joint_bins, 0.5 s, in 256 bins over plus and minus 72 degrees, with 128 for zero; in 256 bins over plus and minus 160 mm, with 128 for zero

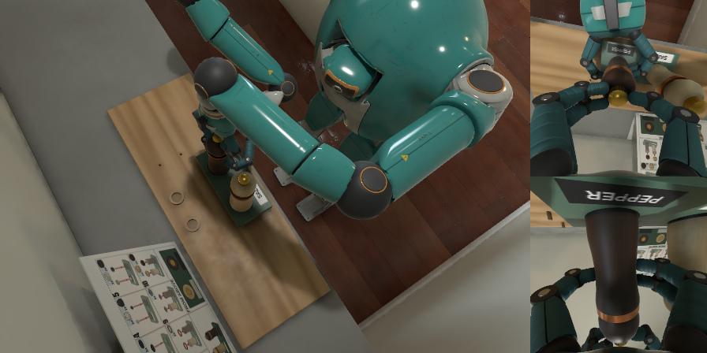R joints 95 34 -112 125 -8 -95 33, 475 -6 100, 93 25 -26, -25 97 1, 43, tips 0 -33 131, 12 27 130, -12 28 130. L joints 106 34 -73 87 -82 92 171, 465 -11 188, 0 0 -100, -10 99 0, 23, tips 0 21 129, 12 -20 131, -12 -20 131. Torso joints 466. Base. Camera 647 326 1010, -25 -24 -94, -84 54 9

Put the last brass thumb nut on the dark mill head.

128 128 128 128 128 128 128 58 128 128 128 128 128 128 128 128 128 165 129 74 128 168 89 125 46 128 128 128 128 128 128 128 128 128 128 128 128 128
